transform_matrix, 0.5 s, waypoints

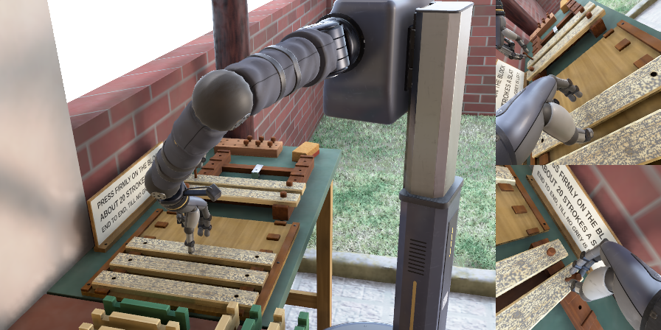R 529 103 82, 0 0 -100, 71 71 0, 8, tips 16 35 124, 24 56 125, 6 60 125, -10 42 56, -22 42 51. L 303 383 45, 0 0 -100, -28 96 0, 61, tips 15 -9 125, 24 -84 125, 6 -85 125, -10 -41 65, -22 -39 60. Base. Camera -424 1211 691, 52 -76 -39, -83 -55 -5
right matrix: -0.707 0.707 0.000 0.529 0.707 0.707 0.000 0.103 0.000 0.000 -1.000 0.082; gripper: 0.008; thumb: 0.016 0.035 0.124; index: 0.024 0.056 0.125; middle: 0.006 0.060 0.125; ring: -0.010 0.042 0.056; little: -0.022 0.042 0.051
left matrix: -0.959 -0.283 0.001 0.303 -0.283 0.959 0.002 0.383 -0.001 0.002 -1.000 0.045; gripper: 0.061; thumb: 0.015 -0.009 0.125; index: 0.024 -0.084 0.125; middle: 0.006 -0.085 0.125; ring: -0.010 -0.041 0.065; little: -0.022 -0.039 0.060
base: 0.000 0.000 0.000

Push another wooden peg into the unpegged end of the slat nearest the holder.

right matrix: -0.707 0.707 0.001 0.529 0.707 0.707 0.001 0.103 0.000 0.001 -1.000 0.060; gripper: 0.000; thumb: 0.017 0.049 0.119; index: 0.023 0.049 0.123; middle: 0.006 0.049 0.121; little: -0.021 0.041 0.051
left matrix: -0.957 -0.289 0.004 0.303 -0.289 0.957 -0.002 0.383 -0.003 -0.003 -1.000 0.045; thumb: 0.015 -0.010 0.124; index: 0.024 -0.085 0.125; middle: 0.006 -0.085 0.126; little: -0.021 -0.039 0.059
